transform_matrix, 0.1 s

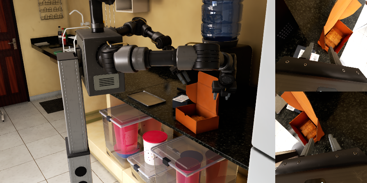R 630 -207 217, 23 56 -79, 92 -39 -1, 50. L 590 120 217, 36 -49 -79, -80 -60 0, 50. Camera -165 -1418 749, 26 91 -33, 96 -29 -3
right matrix: 0.312 0.921 0.233 0.630 0.729 -0.389 0.563 -0.207 0.609 -0.006 -0.793 0.217; gripper: 0.050
left matrix: 0.475 -0.801 0.364 0.590 -0.633 -0.599 -0.491 0.120 0.611 0.003 -0.792 0.217; gripper: 0.050

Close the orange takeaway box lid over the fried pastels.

right matrix: 0.108 0.992 0.071 0.652 0.764 -0.128 0.633 -0.211 0.637 -0.014 -0.771 0.210
left matrix: 0.282 -0.932 0.228 0.611 -0.716 -0.363 -0.597 0.129 0.639 0.005 -0.769 0.211
